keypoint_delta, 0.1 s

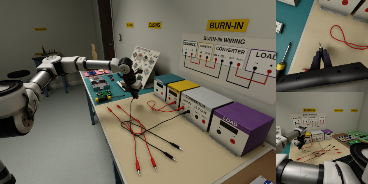R -25 401 776, 19 93 31, 86 -1 -52, 11. Base. Camera 466, -1 43 90, 100 2 0

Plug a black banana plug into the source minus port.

R523501552536497488510497491 B500500500
